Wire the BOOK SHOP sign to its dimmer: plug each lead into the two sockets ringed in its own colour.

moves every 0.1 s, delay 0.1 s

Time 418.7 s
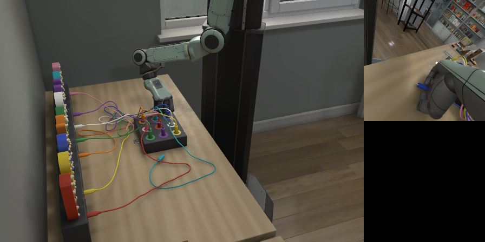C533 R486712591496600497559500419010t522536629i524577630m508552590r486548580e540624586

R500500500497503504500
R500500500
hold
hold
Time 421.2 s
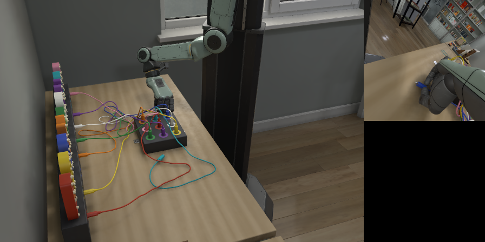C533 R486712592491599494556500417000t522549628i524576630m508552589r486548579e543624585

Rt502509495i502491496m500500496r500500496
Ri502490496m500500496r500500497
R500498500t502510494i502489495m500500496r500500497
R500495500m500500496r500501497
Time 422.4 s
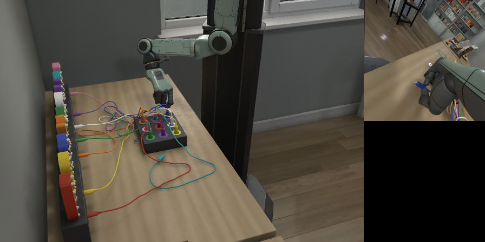C533 R486701591491600499550504413000t522548629i525575631m508553576r486552567e548624583

R492485501509513497500
R491483501509514497500i503485492
R489483500509515496500t503516491i502484492
R487483500508516496500t502512493i501489495
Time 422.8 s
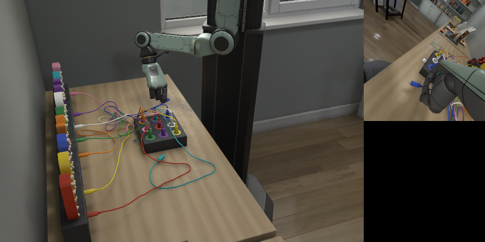C533 R482694592498599514532514406000t523554626i526568627m508554576r486552567e549624582

R484484500508516496500t503513492i502488495
R482486498507516494500t500496503i500501504m499499514r500497513
R480489496506516494500i500499503
R486493497504511496500i500498502
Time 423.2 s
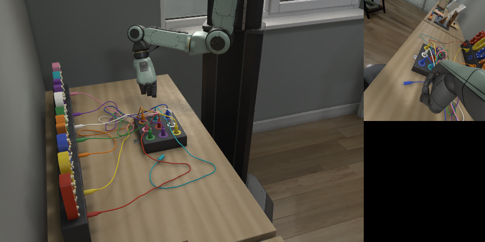C533 R475688592511596525510524403000t522552628i525568630m508552583r486549574e545624584

Ri500495500
Rt500501499i500499499
Rt501509495i501492495m500500498r500500498
R501501500500499500500t501507496i501494496
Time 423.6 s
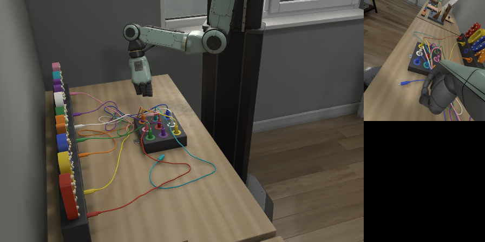C533 R473686592515595526504526403000t522550629i525566631m507552589r486549580e541624584

R503504501499496500500t501498499i500501499m500500499r500500499
R506506501497493500500t500487501i499510501m500500501r500500501
R509509502496491501500t500484502i499512501m500500502
R511512502496489502500t500487501i499510501
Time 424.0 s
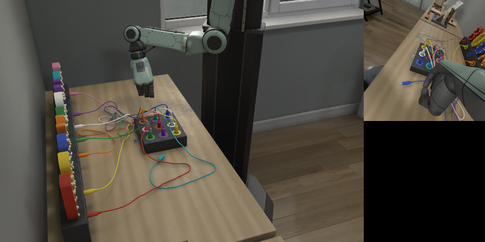C533 R475688592513596524511523403000t522544628i524571630m508552588r486549579e541624584

R514514502495486502500t500494500
R515515503495485503500
R514516502496485503500
R513516501496484502500
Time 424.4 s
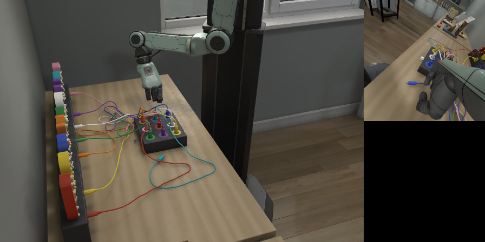C533 R481695593504598519530517406011t522535629i524578631m508552590r486549579e545624584

R512517499495484500500t500501500i500499500
R510517496495485499500
R506516493495485499500
R504513493495486498500
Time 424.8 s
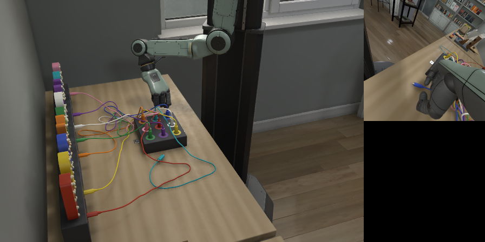C533 R485702591500599512552510415010t522536629i524577631m508552590r486549579e545624583

R502508495495490496500
R501504497496493496500
R500502498497496497500
R500501499498498498500
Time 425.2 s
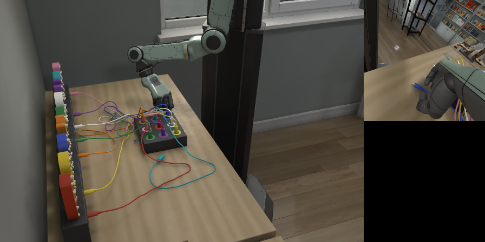C533 R486706589504600506564502423010t522536629i524577631m508552590r486549579e540624585

hold
hold
hold
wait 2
R505506500501499498500
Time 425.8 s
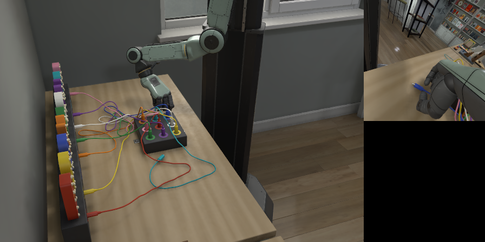C533 R486706589505600504565500424010t522536629i524577631m508552590r486549579e539624585

R510512500501498497500
R509513499501498498500
R504511498502498498500
R500509499503497497500
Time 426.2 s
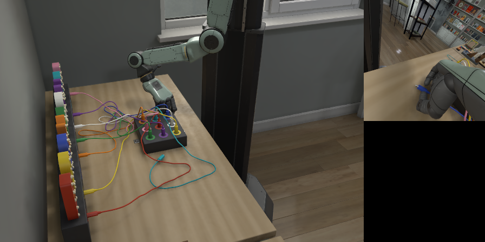C533 R490711589508599506567499425010t522536629i524577631m508552590r486549579e538624585

R498506500505497496500
R495503501507498494500
R494501502508498491500
R494500503509498491500
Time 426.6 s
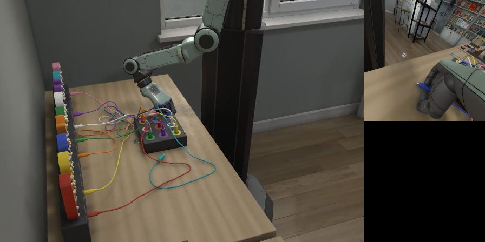C533 R489713589516598515570500428010t522536629i524577631m508552590r486549579e533623585

R495500502508498492500
R497501500504498495500
R498501499501498499500
R500502498
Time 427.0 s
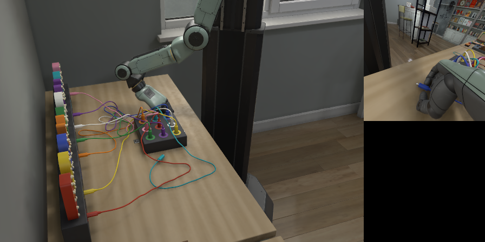C533 R487713590525594524572499430010t522536629i524577631m508552590r486549579e523620585

R501503498
R501503499500500500500
Rt499500500
hold
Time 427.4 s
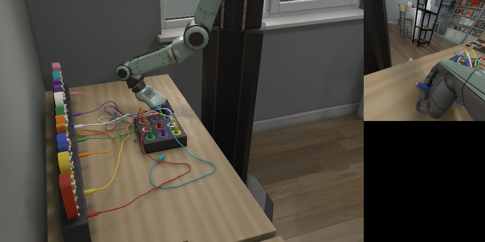C533 R487713590524594525572500431010t523536628i524577630m508552590r486549579e522620585

Ri499500500
Ri500499500
Rt499504501i500495501
hold
Ri500495500
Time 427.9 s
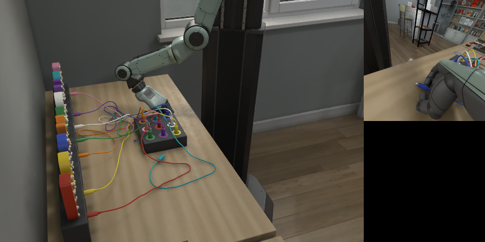C533 R487714590524594525572500431009t523536628i524576630m508552590r486549579e522620585

Rt499502500i500495500
Ri500495500
Rt499502500i500495500
Rt500501500i501498499
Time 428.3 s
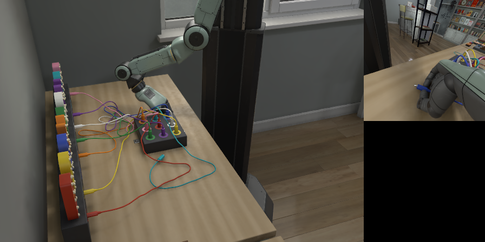C533 R487713590524594525572500431003t523540628i524570631m508552589r486549579e522620585

R501502500t501508496i502492495m500500497r500500498
Rt501515492i503486491m500500496r500500496
Rt502517492i503484491
R501501500t502517492i503484491m500500496r500500497
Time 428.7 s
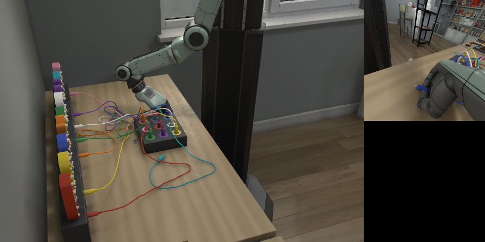C533 R487714590524594525572500431000t523541627i525567629m508552587r486549577e522620585

Rm500500496r500500497
R501499500m500500496r500500497
R501496500m500500496r500501497
R500493500t502516493i503486493m500500496r500501497
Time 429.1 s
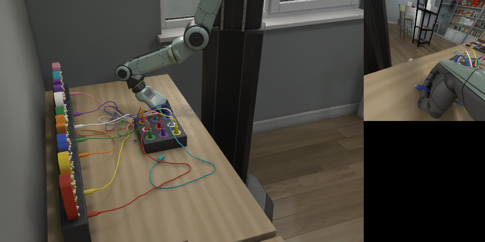C533 R487714590524594525572500431000t523541627i525567629m508553582r486549573e523620585

R500492500t501511495i502490495r500501497
R500494500501500502500t500507497i501493497m500500497r500501497
R500495500503501504500m500501497r500501497
R500495500504502506500t501507497r500501498
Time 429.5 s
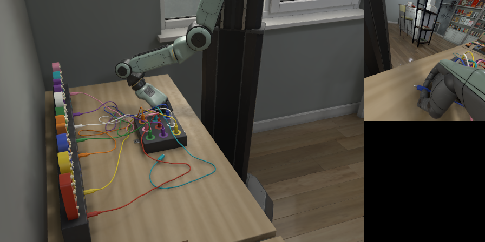C533 R487711590523594525572501431000t523541628i525567630m508553578r486550569e525621585

R500493501504503508500m500501499r500501499
R499490501506504509500
R498486501507506510500t501509496
R496484501509508510500t502511495i502490495
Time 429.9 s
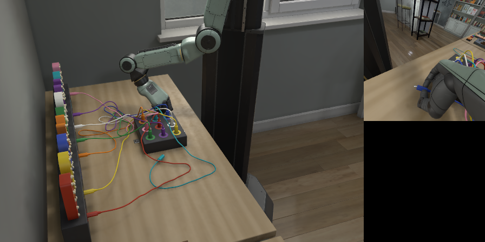C533 R487707590513594531568514428001t522541628i525567630m508554576r486551567e535623583

R494483502511511508500t501509496i501492496
R492483502511513506500t502510495i502490494
R491483502510514505500t502512494i503488493
R489482501510514505500t502514493i503487492
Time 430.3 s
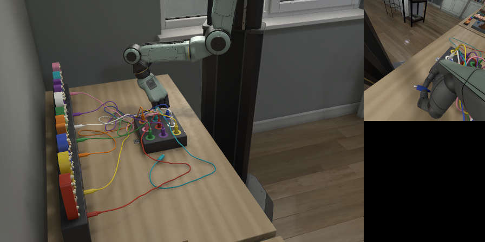C533 R484700592508590544553533422000t523541628i525567630m508554576r486551567e543624582

R487482501510514504500t502516492i502486492
R485483500509515503500t502515492
R483484499508516503500t502511494i498491495m500501499r500501499
R482487498508515503500t502507496i498494497
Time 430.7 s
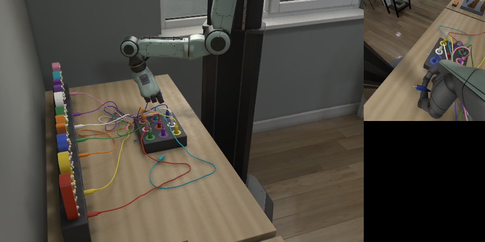C533 R479692592514583554533548419000t522541628i527566630m508554576r486551567e541624582

R480489497508515503500
R479491495507516503500
R478493494507516503500m500499501r500499501
R478495493507516501500
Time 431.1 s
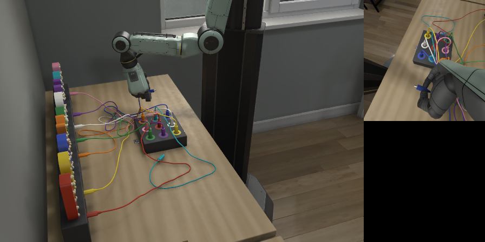C533 R470686591524577559511559420001t523541628i525567630m508555575r486552566e534623582

R477495492506516499500
R477496492506516497500
R478497492506516496500t502509496
R478498490506516495500
